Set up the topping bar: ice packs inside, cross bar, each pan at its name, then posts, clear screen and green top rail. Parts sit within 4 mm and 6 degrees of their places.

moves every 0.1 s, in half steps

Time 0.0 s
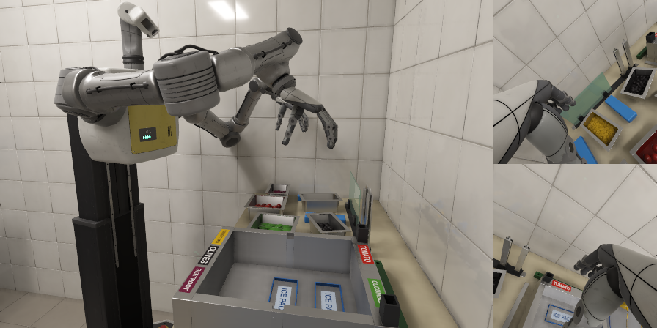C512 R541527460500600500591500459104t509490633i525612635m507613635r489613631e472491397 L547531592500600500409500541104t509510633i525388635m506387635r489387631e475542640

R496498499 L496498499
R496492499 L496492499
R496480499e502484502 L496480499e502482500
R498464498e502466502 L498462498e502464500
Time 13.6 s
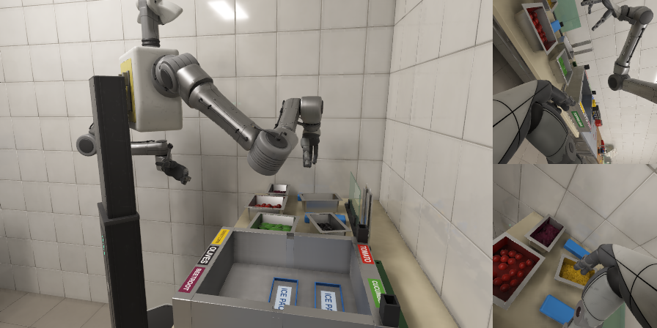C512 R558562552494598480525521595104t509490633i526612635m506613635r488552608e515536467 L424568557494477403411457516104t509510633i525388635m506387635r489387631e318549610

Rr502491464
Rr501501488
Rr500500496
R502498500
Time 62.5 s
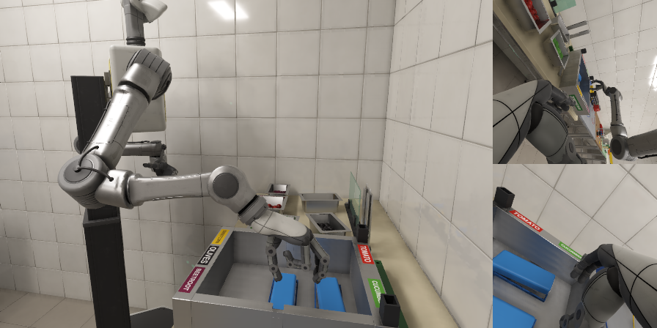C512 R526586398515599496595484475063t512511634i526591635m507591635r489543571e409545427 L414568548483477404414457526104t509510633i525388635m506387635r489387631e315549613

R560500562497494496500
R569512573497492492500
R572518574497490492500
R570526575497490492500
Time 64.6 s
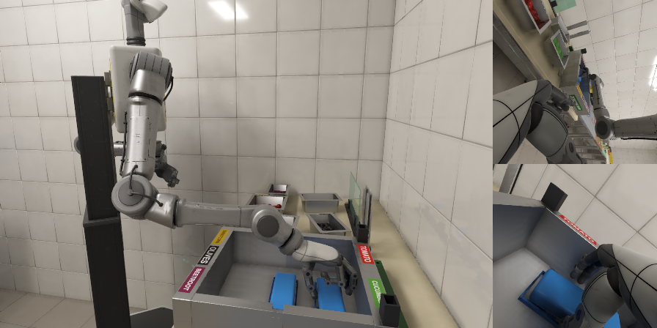C512 R551613421525597496596475487063t512509634i526588635m507587636r489543571e430561444 L414568549483477404414457526104t509510633i525388635m506387635r489387631e315549613

R500508500i500495500m500495499
Ri500495500m500494499
Ri500495500m500495500
Ri500495500m500495500
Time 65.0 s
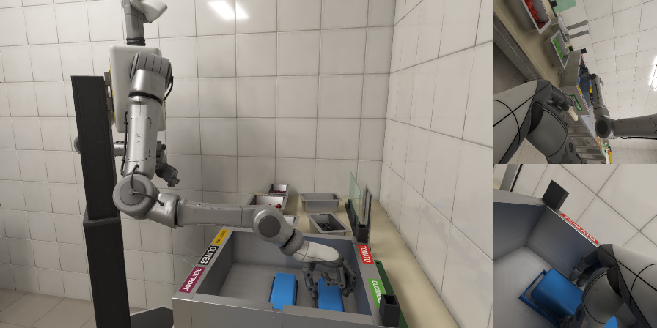C512 R551613421523597496596476487056t512509634i526582635m507581635r489543571e430560443 L414568549483477404414457526104t509510633i525388635m506387635r489387631e315549613

Ri500495500m500495500
Rt500503500i500499500m500499500
Rt501512500i499498499m500498499r500500499
Rt501520499i499494499m499494498r500500497
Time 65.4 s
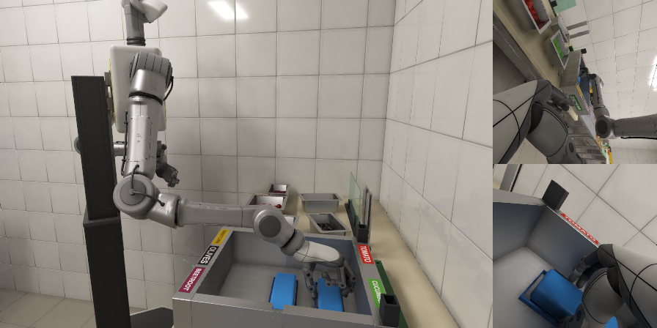C512 R551613421523597496596476487055t512509634i526580635m507579635r489544571e430560443 L414568549483477404414457526104t509510633i525388635m506387635r489387631e315549613

Rt502525497i499490498m499491497
R500504500t501524497r500500497
R502488500502502498500t502525497i499489498m500489497r500500497
R502468502502504498500t501525497r500500497
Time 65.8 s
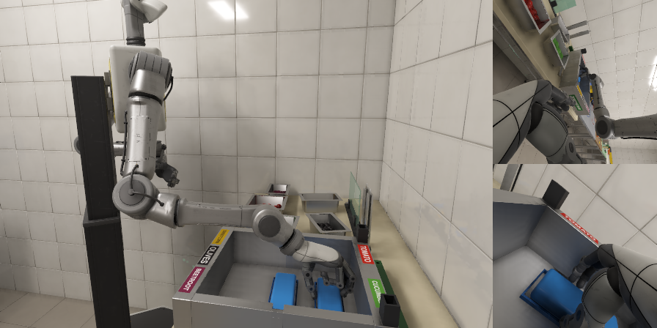C512 R550613421523597496596477487052t512511634i526580635m507579635r489544567e430560443 L414568549483477404414457526104t509510633i525388635m506387635r489387631e315549613

R501450508500508498500t501524497r500500497
R498448514500512498500t501525497r500501497
R498470514500510498500t501525497r500501497
R498500510t501525497r500501497
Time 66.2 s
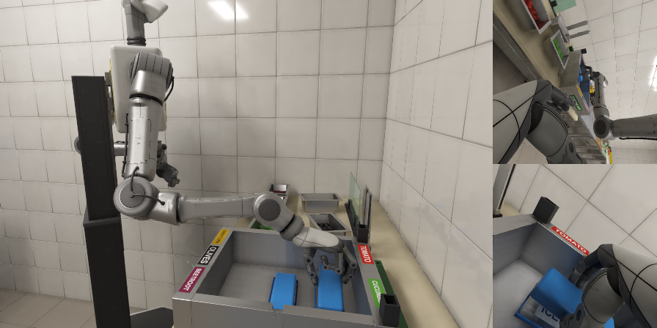C512 R551605423524597495595476480051t512511634i526579635m507578635r489544563e429562446 L414568549483477404414457526104t509510633i525388635m506387635r489387631e315549613

R499512504t501524497r500501498
Rt501524497
Rt501524497r500502499
Rt501524497
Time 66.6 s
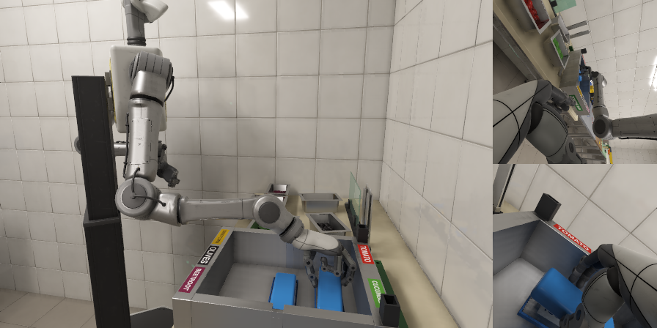C512 R551607424524597495595476480051t512511634i526579635m507578635r489545561e430563447 L414568548483477404414457526104t509510633i525388635m506387635r489387631e315549613

R496496503t501524497
Rt501524497
R496498501t501524497
Rt501524497
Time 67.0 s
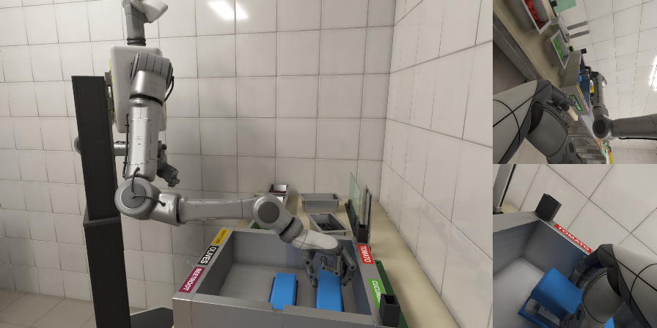C512 R551607424524597495595476480051t512511634i526579635m507578635r489547560e429563447 L414568549483477404414457526104t509510633i525388635m506387635r489387631e315549613

Rt501524497
Rt501524497
Rt500524497
Rt500524497
R498502498t500524497
R503514492t500524497
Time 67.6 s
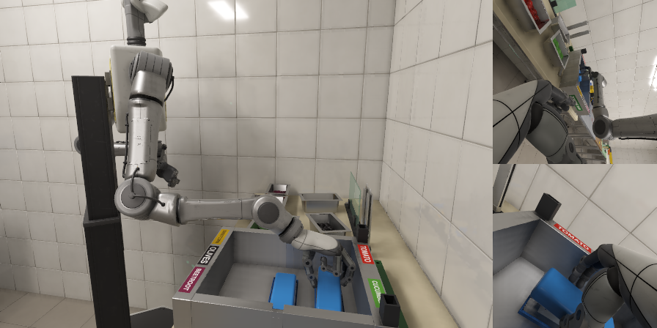C512 R551607424524597495595476480051t512511634i526579635m507578635r489547560e429563447 L414568549483477404414457526104t509510633i525388635m506387635r489387631e315549613

R505518491t500524497
R503512495t500524497
Rt500524497
Rt500525497
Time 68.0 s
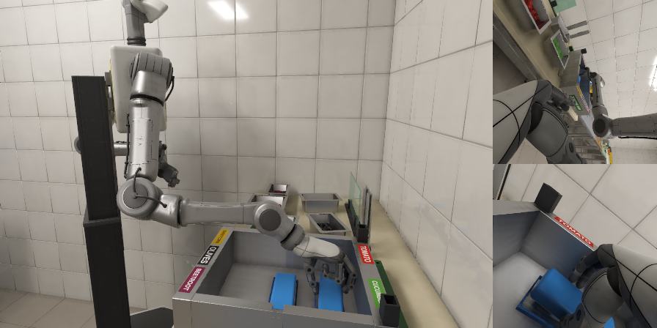C512 R551611422524597495595476480051t512511634i525579635m507578635r489547560e430563447 L414568548483477404414457526104t509510633i525388635m506387635r489387631e315549613

Rt500525497
Rt500525497
Rt500525496
Rt500525496
Rt500525496
R500496502t500525497
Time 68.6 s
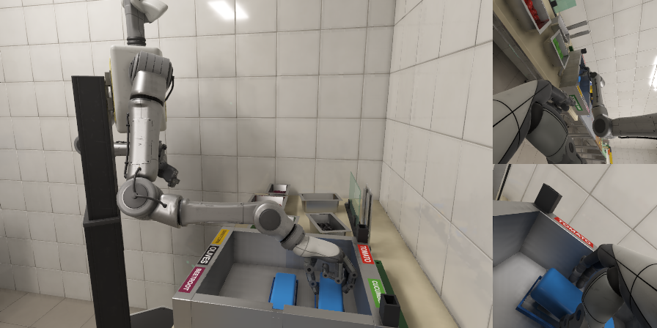C512 R551611422524597495595476480051t512511634i526579635m507578635r489547560e431563447 L414568548483477404414457526104t509510633i525388635m506387635r489387631e315549613

Rt500524497
Rt500524497
Rt499520498i499492499m500492498
Rt500508500i500497500m500497500
Rt500499500i500501500m500501500
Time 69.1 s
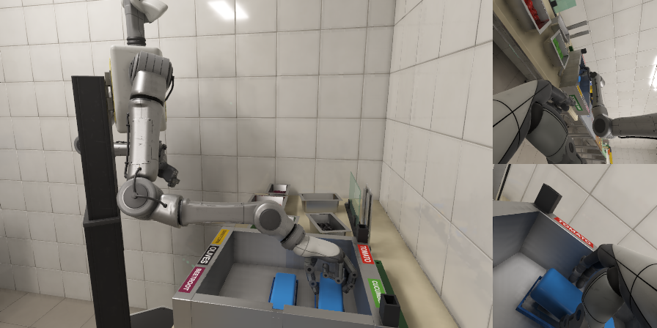C512 R552610422524597495595476480052t512510634i526579635m507578636r489547560e431563448 L414568548483477404414457526104t509510633i525388635m506387635r489387631e315549613

hold
Ri500501500
Rt500501500i500502500m500502500
Rt500499500i500503500m500503500
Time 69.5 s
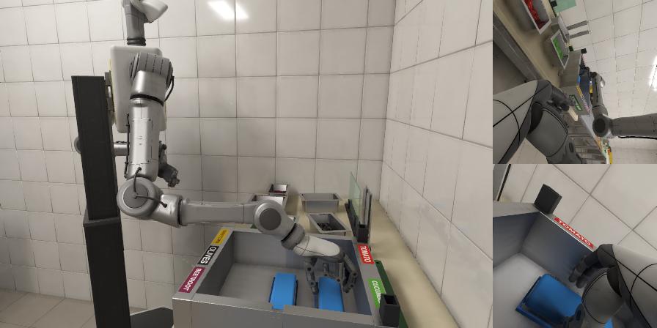C512 R552610422524597495595476480056t512508634i526581635m507579635r489547560e431563448 L414568549483477404414457526104t509510633i525388635m506387635r489387631e315549613

Rt500497500i500507500m500507500r500499503
Rt500499500i500508500m500511500r500499505
Rt500501500m500512500r500499506
R502494500t500503500m499512500r500499506
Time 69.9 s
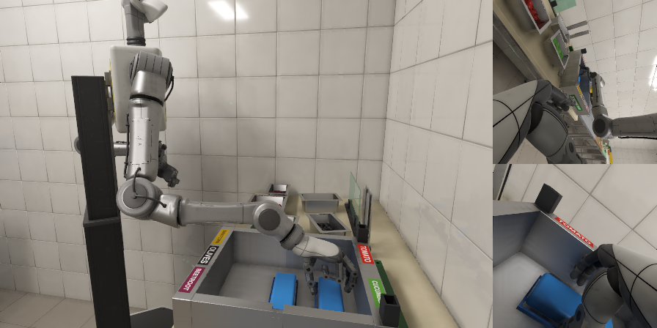C512 R551611422524597495595476480065t511506634i526589635m507585635r489546565e430563448 L414568549483477404414457526104t509510633i525388635m506387635r489387631e315549613

R502478500t501504500m499510499r500499505
R504462499t501504500m499510499r500498504
R504468501t501503500
R506482501t500502500
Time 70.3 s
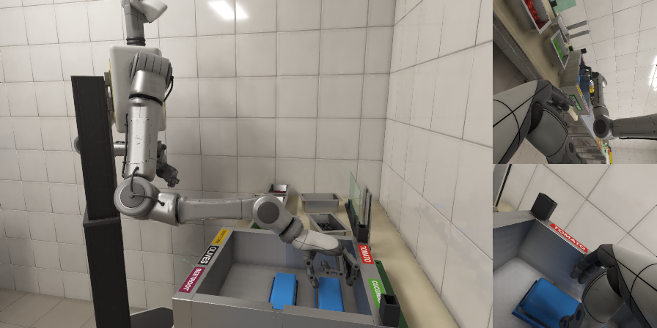C512 R551606422524597495595475480063t512511634i526589635m506590635r489544571e429562446 L414568549483477404414457526104t509510633i525388635m506387635r489387631e315549613

Rm500508500r500500501
Rt500501500
R504494501m501508500
R505476503
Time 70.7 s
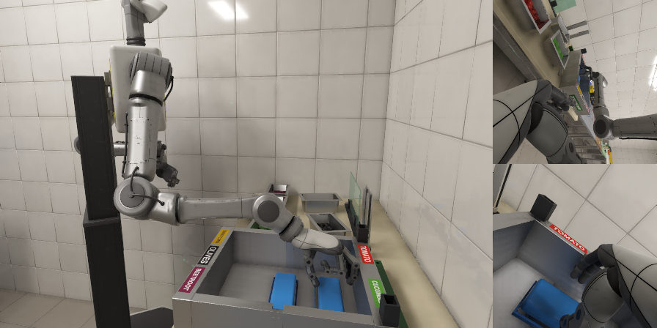C512 R551606422524597495595475480062t512512634i526589635m506590635r489544571e429562446 L414568549483477404414457526104t509510633i525388635m506387635r489387631e315549613

R503452510500498502500t500502500i500498500m501503500
R500430530500494500500t501505500i500495500m500497500
R494418553500488498500t501508500i500492500m500492500
R485426579499482496500t502510500i500490500m500488500
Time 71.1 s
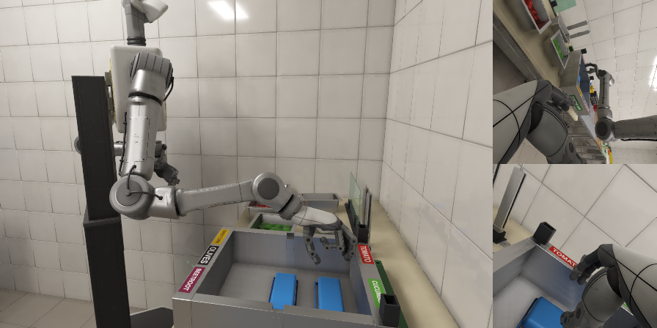C512 R551591429526597496595474485050t513518634i526583635m507585635r489544571e428561443 L414568548483477404414457526104t509510633i525388635m506387635r489387631e315549613

R478440596499480496500t502511500i500489500m500488500
R475456607499478496500i500495500m500495500
R478468612499476494500t500502500i500496500m500496500
R478478614501476494500t500502500m500497500
